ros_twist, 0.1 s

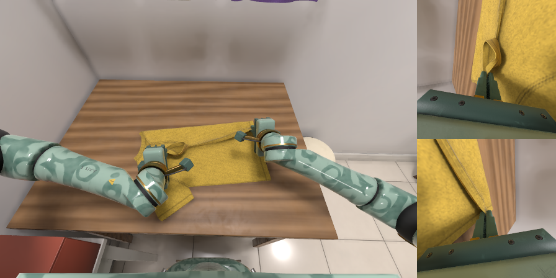R 568 -163 69, 80 6 -60, 60 6 80, 2. L 458 143 82, 80 7 -59, -59 -6 -80, 3. Base. Head 0 54. Camera 173 0 561, 58 0 -81, 0 -100 0

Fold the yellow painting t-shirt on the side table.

right_twist: {linear: {x: -0.002, y: -0.005, z: -0.007}, angular: {x: 0.00, y: 0.00, z: 0.00}}
right_gripper: {position: 0.003}
left_twist: {linear: {x: 0.000, y: 0.000, z: 0.000}, angular: {x: 0.00, y: 0.00, z: 0.00}}
left_gripper: {position: 0.004}
cmd_vel: {linear: {x: 0.000, y: 0.000}, angular: {z: 0.00}}
head: {pan: 0.00, tilt: 0.00}
